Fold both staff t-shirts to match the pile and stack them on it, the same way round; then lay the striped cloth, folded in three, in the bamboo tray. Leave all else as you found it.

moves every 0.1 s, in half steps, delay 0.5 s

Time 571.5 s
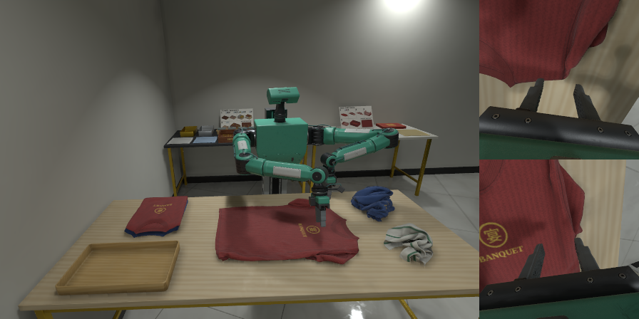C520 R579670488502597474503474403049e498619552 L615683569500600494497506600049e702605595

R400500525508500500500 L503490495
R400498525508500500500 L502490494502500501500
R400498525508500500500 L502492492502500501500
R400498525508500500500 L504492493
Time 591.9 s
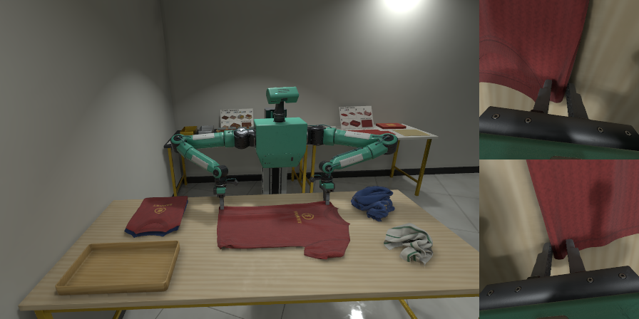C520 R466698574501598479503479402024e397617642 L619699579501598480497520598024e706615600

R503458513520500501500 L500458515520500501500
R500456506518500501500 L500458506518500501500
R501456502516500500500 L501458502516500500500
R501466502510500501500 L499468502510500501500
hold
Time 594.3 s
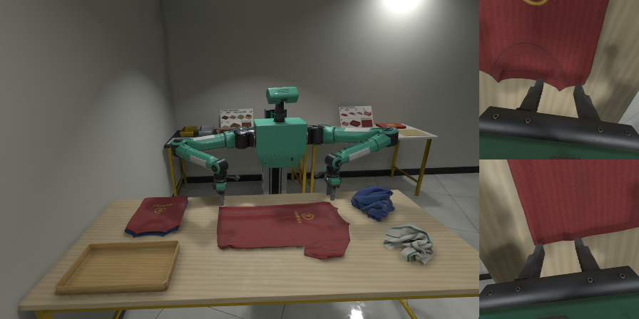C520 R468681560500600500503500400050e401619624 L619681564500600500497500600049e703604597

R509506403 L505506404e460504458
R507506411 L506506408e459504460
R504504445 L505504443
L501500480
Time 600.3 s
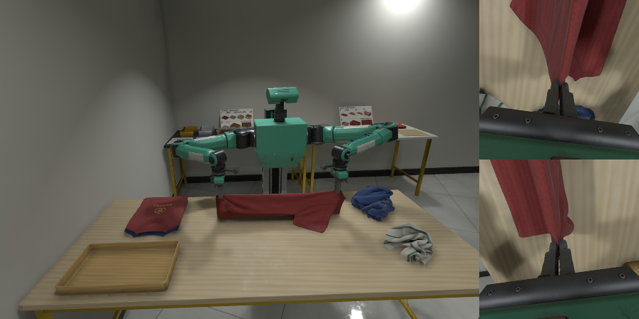C520 R467663546500600500503500400004e404618613 L621664550500600500497500600004e700596595

R499450551 L501450550
R500452548 L500452548
R500468531 L499470533
L501488513
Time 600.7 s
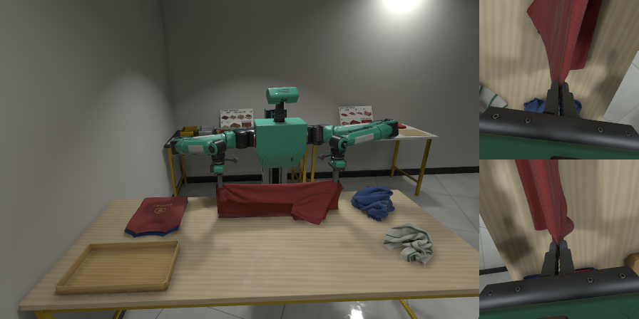C520 R467652556500600499503499400004e402615620 L620653561500600500497500600004e703593601

hold
R500500500
hold
hold
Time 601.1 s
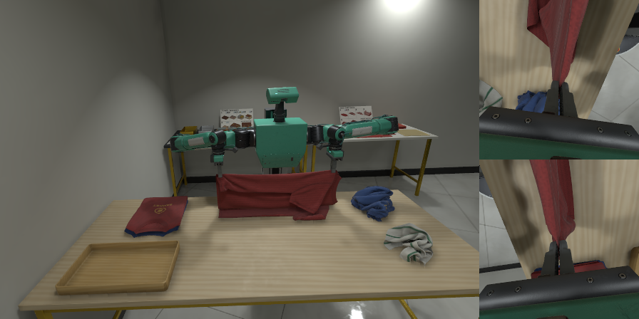C520 R467643566500600499503499400004e400613626 L620643570500600500497500600004e705589606

hold
hold
hold
hold
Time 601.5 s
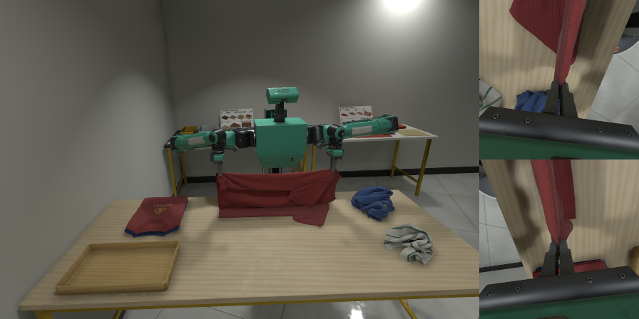C520 R466642566500600500503500400004e400612626 L620643570500600500497499600004e706589606

hold
hold
hold
hold
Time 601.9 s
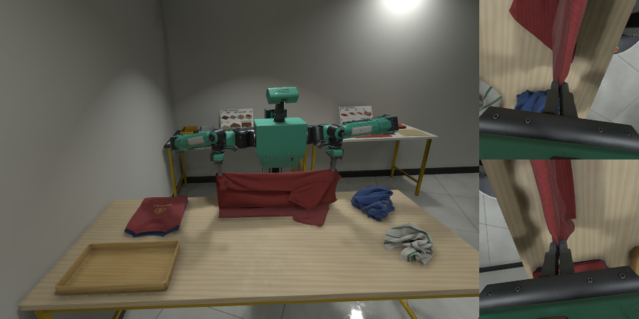C520 R466642566500600500503500400004e400612626 L620643571500600500497500600004e706589606

hold
hold
hold
hold
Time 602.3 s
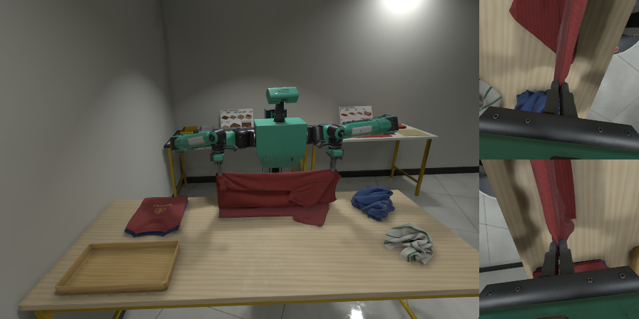C520 R466642566500600500503500400004e400612626 L620643571500600500497500600004e706589606

hold
hold
hold
hold
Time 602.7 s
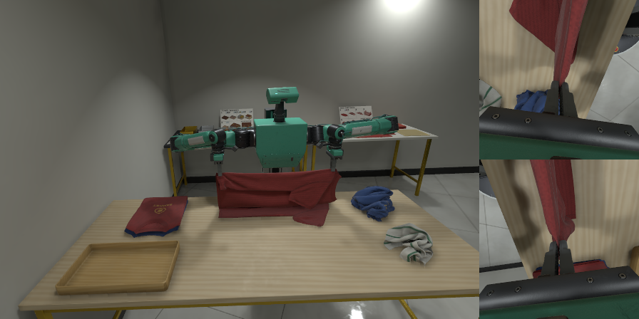C520 R466642566500600500503500400004e400612626 L620643571500600500497500600004e706589606

hold
hold
hold
hold
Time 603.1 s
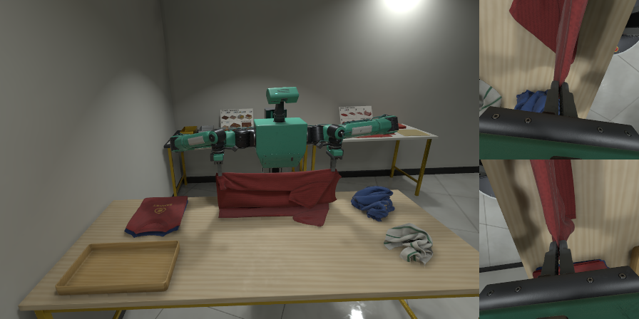C520 R466642566500600500503500400004e400612626 L620643571500600500497500600004e706589606

hold
hold
hold
hold
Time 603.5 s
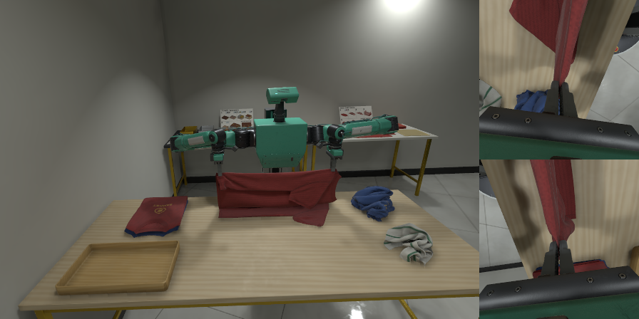C520 R466642566500600500503500400004e400612626 L620643571500600500497500600004e706589606

hold
R502516486 L501516488
R501534471502500501500 L501534471
R502544461504500501500e510506472 L502544461504500501500
R503542459506500502500e509504467 L501542459506500500500
R502540461506500500500e511504466 L502540461506500500500
R502540463506500500500 L502540463504500499500
R502540463504500501500 L502540463506500502500
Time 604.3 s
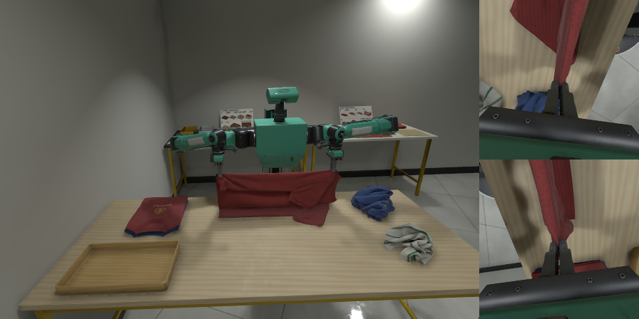C520 R467645565500600500503500400004e400613626 L620645569500600500497500600004e705589606

R502540463506498502500 L502540463506500502500e481512472
R502540463506500500500 L502540461506500500500
R502540461506500500500 L500540461504500499500
R500540461506500502500 L502540461506500500500
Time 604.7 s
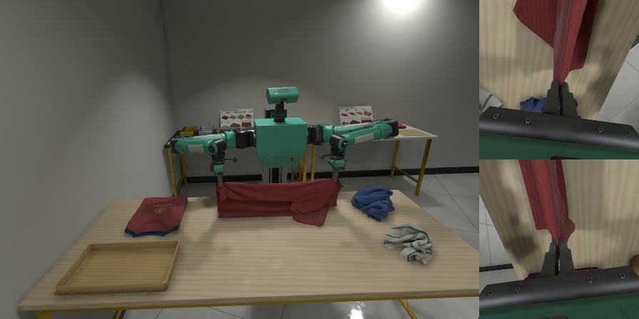C520 R467654556500600505502505400004e402614619 L620654560500600505497495600004e703593601

R502540461506500502500 L502540461506500502500
R502538463506500500500 L502540461506500502500
R502538463506500500500 L502540463506500500500
R502540463506500502500 L502538463506500500500
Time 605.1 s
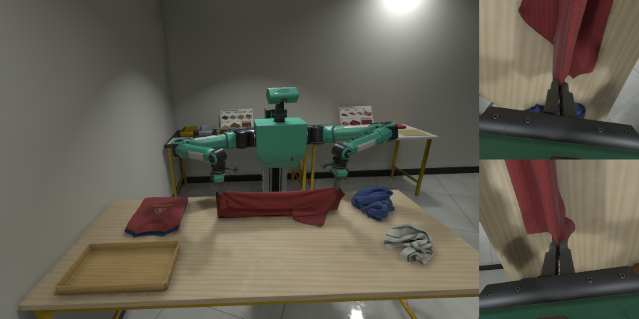C520 R467662549500600509503509400004e405616612 L620662553500600509497491600004e700595595

R502540461506500502500 L500540463506500500500e475516470
R502540461504500499500 L502540461504500501500e471514469
R502540461504500499500 L502540461504500499500
R502538463506500502500 L500538461506500500500
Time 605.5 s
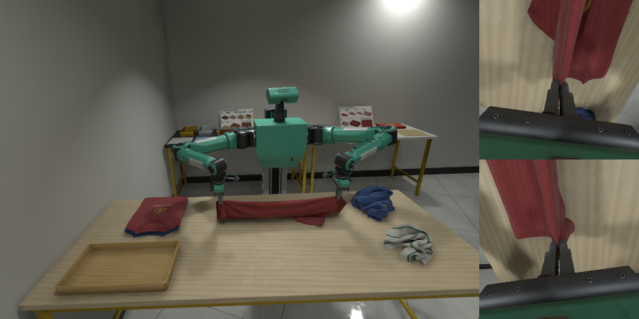C520 R467670540500599514503514401004e408619605 L621671545499599514497486599004e696600589

R502538463506500502500 L500540461506500500500
R502540461506500500500 L502540461506500502500
R502540461506500500500 L502540461506500502500
R502538461 L502538461
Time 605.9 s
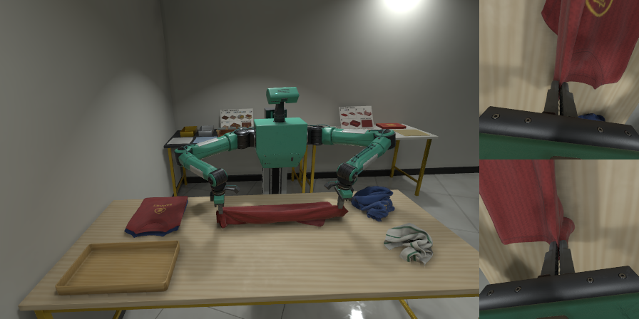C520 R468680531500598519503519402004e413623597 L621681535499598519497481598004e691603584

R502538461502500501500 L501538459502500499500
R501536459502500501500e540512459 L501536459e460522471
R503534459 L500532461500500500500e464518474
R501520473 L500520475
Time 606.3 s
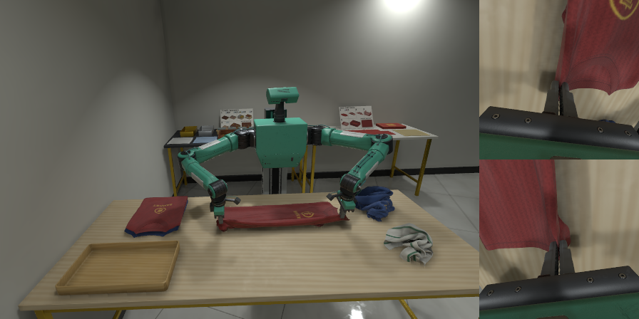C520 R468689522500597524503524403004e419626590 L621690527499597524497476597004e685608578

L502508492
hold
R501496504
hold
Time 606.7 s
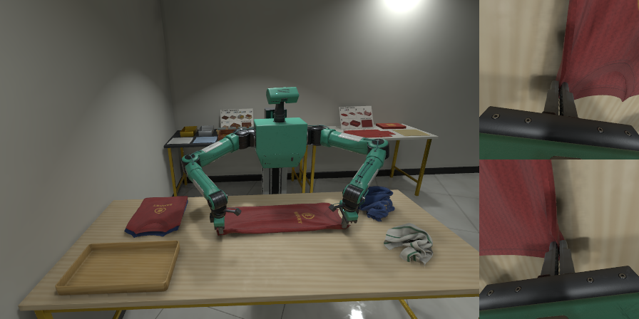C520 R468697514500596527503527404004e426630583 L621698518500596526497474596004e678613572

hold
hold
hold
R501498502500500500520 L501498502500500500521
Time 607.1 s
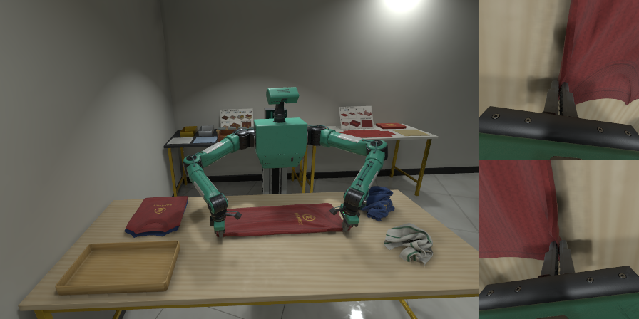C520 R468699511500597526503526403004e428631580 L621700516499597526497474597004e676615571

hold
hold
hold
R501488496 L501490496
R501474488 L500474485
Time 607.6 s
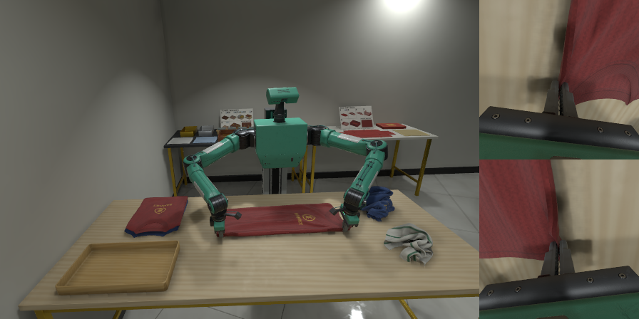C520 R468699511500597526503526403004e428631580 L621700516499597526497474597004e676615571

R502460484 L501460482
R503454488 L501454488
R502452494 L502452494
R501450498 L501452498
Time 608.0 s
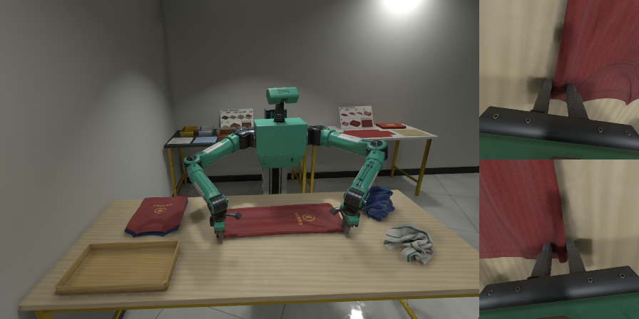C520 R468699511500597526503526404024e428631580 L621700516499597526497474596025e676615571

R500462500 L500462500
R500478500 L502480501e493486496
Le493492496
hold
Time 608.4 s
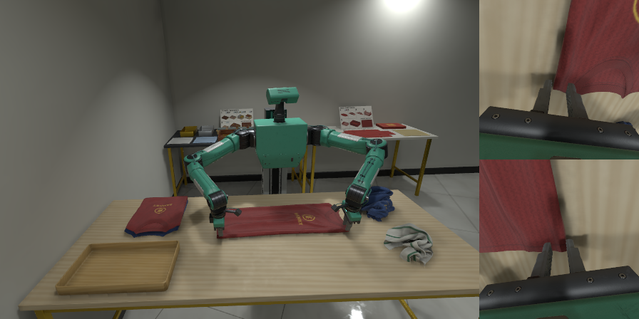C520 R469693508500597526503526404024e430628578 L622694513499596526497474596025e675612570

hold
hold
hold
R501498502 L499496504
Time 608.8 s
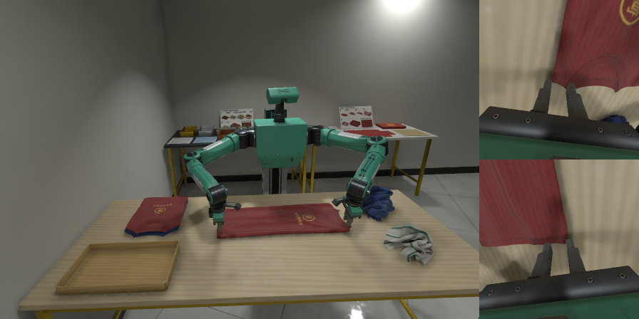C520 R468685508500597526503526403024e429625578 L622687512499597526497474596025e675609570

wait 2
R501496504
hold
R503494503498502501540 L499496504498498499540
R520484503487508501540 L485484517488492499540
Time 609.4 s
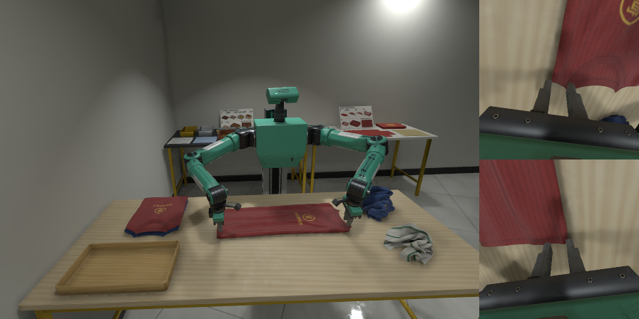C520 R469686508500597526503526404024e430625578 L621686512499597526497474596025e675608570

R535470507477514502540 L471468530476484498540
R542460511470518502528 L462458540469480498523
R544460512470522502500 L460458541469478498500
R549472511477526502500 L454472539476474498500
R553486512487528503500 L449488536484470500500
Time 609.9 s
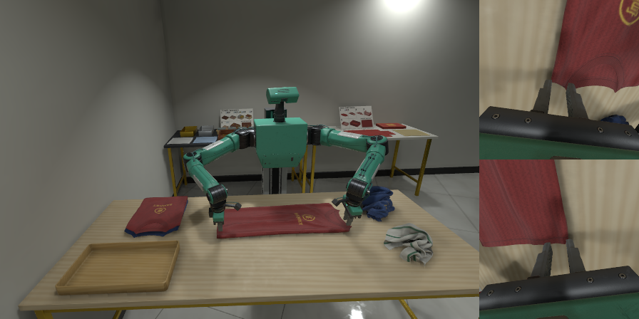C520 R469685508499597526502526403025e429625578 L621686512499597526497474597030e675608571

R556500515497530503500 L445500535491468502500
R559506518503534505500 L441506536495466505500e479494486
R561508520505536503500 L438510537495464505500
R561508520505536503500 L438510537495462503500
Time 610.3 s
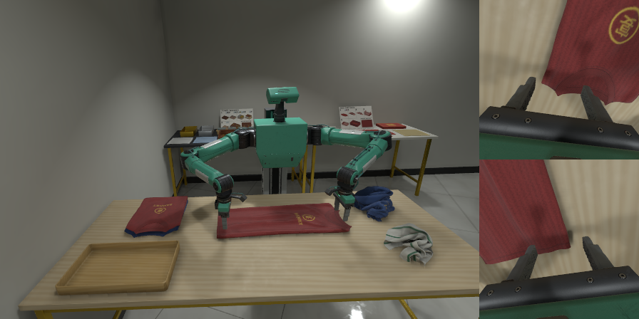C520 R477679510500600507490507401075e424623583 L614679519499600506484493598075e682602576

R560508522505536503500e533502471 L438508537495462503500
R560508522505536503500 L440510538495462505500
R561508520503536503500 L440510538495462505500
R561508520503536503500 L440510538495464505500
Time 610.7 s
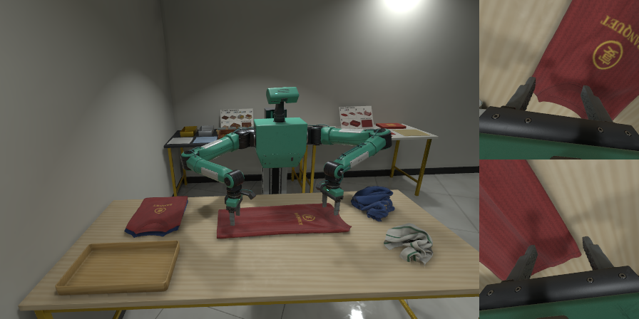C520 R488678512498600502468501405075e427623580 L603678526498600498462502592075e680599575

R563508521505536505500 L438508537495464505500
R561508520505536505500 L440508538495464505500e450498476
R560508522505536503500 L441508536495462505500
R558508522503536503500 L441508536495462505500
